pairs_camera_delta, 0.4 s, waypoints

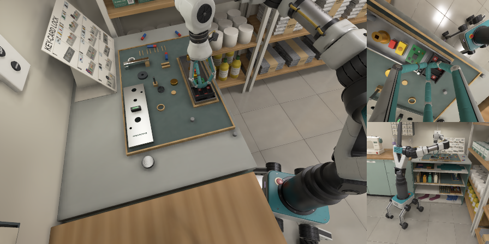R 72 -152 742, 11 56 82, 26 78 -57, 0, tips 0 -8 199, 4 4 199, -4 3 199. Base. Camera 1466, -7 -53 -84

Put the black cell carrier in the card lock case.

position x=+0 y=+1 z=+3 grip=+9 thumb thumb_x=+0 thumb_y=+14 thumb_z=-5 index index_x=-16 index_y=-11 index_z=-8 middle middle_x=+14 middle_y=-10 middle_z=-8 | base forward=+0 left=+0 turn_left=+0.0
